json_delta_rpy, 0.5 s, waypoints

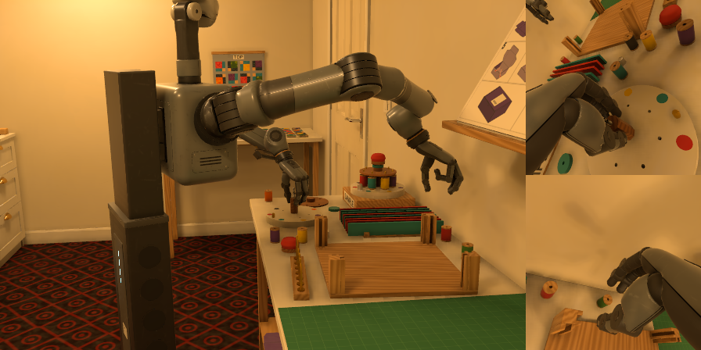R 658 -295 184, 0 0 -100, 70 -71 0, 44, tips 16 17 124, 26 77 125, 6 77 125, -13 40 67. L 451 159 70, -1 0 -100, -29 96 0, 21, tips 17 -27 124, 25 -65 125, 6 -64 125, -13 -40 66. Base. Camera -427 -1402 560, 43 88 -22, 90 -44 -2

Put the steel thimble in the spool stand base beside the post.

{"right": {"position": {"x": 0.2, "y": -0.5, "z": -0.4}, "thumb": {"thumb_x": 0.1, "thumb_y": -0.2, "thumb_z": 0.0}, "index": {"index_x": 0.5, "index_y": 0.5, "index_z": 0.2}, "middle": {"middle_x": 0.0, "middle_y": 0.2, "middle_z": 0.4}, "ring": {"ring_x": 0.0, "ring_y": 0.0, "ring_z": -0.7}}, "left": {"position": {"x": -0.8, "y": 0.0, "z": -0.7}, "rotation": {"roll": 0.1, "pitch": 0.0, "yaw": -25.9}, "grip": 0.02, "thumb": {"thumb_x": 5.1, "thumb_y": -37.5, "thumb_z": -16.4}, "index": {"index_x": -1.1, "index_y": 18.5, "index_z": -7.0}, "middle": {"middle_x": 0.0, "middle_y": 16.5, "middle_z": -9.0}, "ring": {"ring_x": 0.0, "ring_y": -0.1, "ring_z": -4.7}}}
